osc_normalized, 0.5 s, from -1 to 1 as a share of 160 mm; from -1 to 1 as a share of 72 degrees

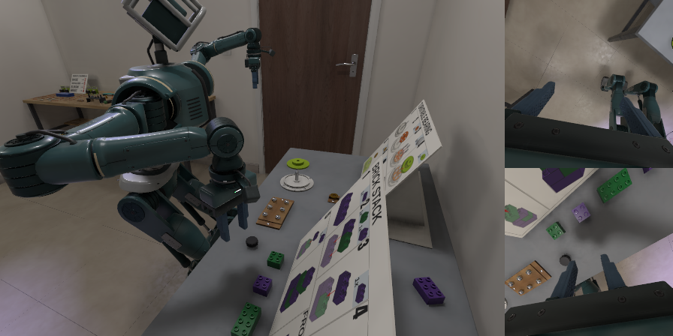R 295 -452 122, 0 1 -100, -66 -75 0, 40. L 299 424 274, 0 0 -100, 0 -100 0, 110. Base. Camera 384 -884 490, -9 89 -46, 100 7 -6

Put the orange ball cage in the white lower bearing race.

[-0.178, -0.676, -0.177, 0.003, -0.003, -0.136, 0.26, 0.000, 0.000, 0.000, 0.000, 0.000, 0.000, -1.00, 0.000, 0.000, 0.000]
